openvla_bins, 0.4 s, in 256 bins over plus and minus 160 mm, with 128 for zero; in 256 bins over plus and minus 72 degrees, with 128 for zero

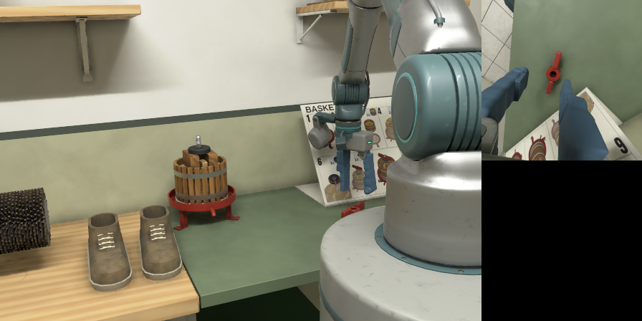R 276 66 1188, 4 96 27, -73 -15 66, 56. Base. Camera 470, -4 -96 -26

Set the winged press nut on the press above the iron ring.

128 154 136 128 128 128 160 128 128 128
